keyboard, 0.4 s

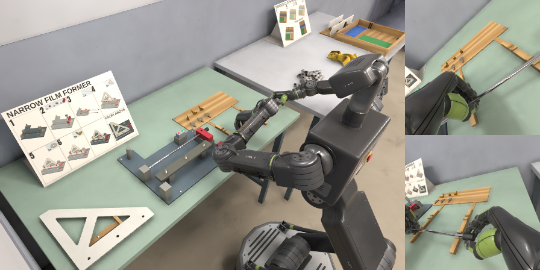R 399 924 1258, -56 57 -60, -73 0 68, 9, tips 16 34 124, 24 60 126, 6 57 125, -10 41 57, -22 41 51. L 242 931 1092, -2 100 0, 72 1 -69, 0, tips 16 -41 123, 22 -50 125, 4 -49 124, -13 -53 121, -28 -52 109. Base. Camera 980, 3 67 75, 100 -5 0

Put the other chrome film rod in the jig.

R> d1 r1 s4 x9 thumb 0 4 -3 index 0 -2 -1 middle 0 -2 0 ring 0 1 -1 L> d1 r1 s4 middle 0 -1 1 little 1 0 -1
